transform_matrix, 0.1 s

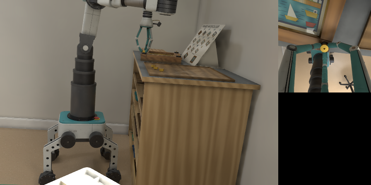R 368 -71 867, 0 0 -100, -54 -84 0, 21, tips 0 -18 199, 14 8 200, -13 9 200. Base. Camera -66 -1785 1016, 23 94 -23, 97 -22 8
matrix: 0.845 -0.535 -0.003 0.368 -0.535 -0.845 0.001 -0.071 -0.003 0.000 -1.000 0.867; gripper: 0.021; thumb: 0.000 -0.018 0.199; index: 0.014 0.008 0.200; middle: -0.013 0.009 0.200
base: 0.000 0.000 0.000

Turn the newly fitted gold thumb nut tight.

matrix: 0.896 -0.444 -0.004 0.370 -0.444 -0.896 0.002 -0.072 -0.004 0.000 -1.000 0.867; gripper: 0.023; thumb: 0.000 -0.020 0.199; index: 0.016 0.009 0.200; middle: -0.014 0.009 0.199
